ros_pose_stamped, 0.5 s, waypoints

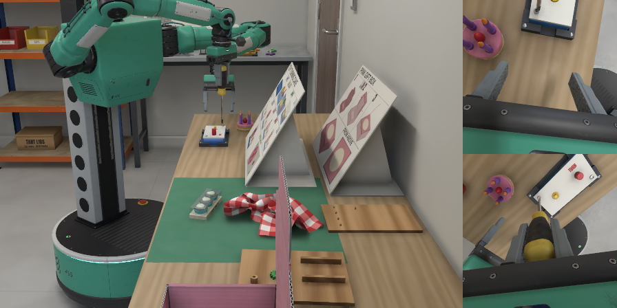R 526 54 190, 0 -1 -100, 4 -100 1, 29. L 452 125 69, 29 -40 -87, -81 -59 0, 85. Base. Camera 1686 -1381 582, -58 74 -34, 79 61 -1
right_pose: {position: {x: 0.5265, y: 0.0542, z: 0.1903}, orientation: {x: 1.000, y: 0.019, z: -0.002, w: 0.003}}
right_gripper: {position: 0.0288}
left_pose: {position: {x: 0.4519, y: 0.1255, z: 0.0689}, orientation: {x: 0.862, y: -0.436, z: 0.229, w: 0.118}}
left_gripper: {position: 0.0845}
base: {forward: 0.0000, left: 0.0000, turn_left: 0.000}

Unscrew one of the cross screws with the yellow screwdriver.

right_pose: {position: {x: 0.5249, y: 0.0532, z: 0.1908}, orientation: {x: 0.877, y: -0.480, z: 0.003, w: 0.006}}
right_gripper: {position: 0.0009}
left_pose: {position: {x: 0.4520, y: 0.1256, z: 0.0685}, orientation: {x: 0.862, y: -0.436, z: 0.229, w: 0.118}}
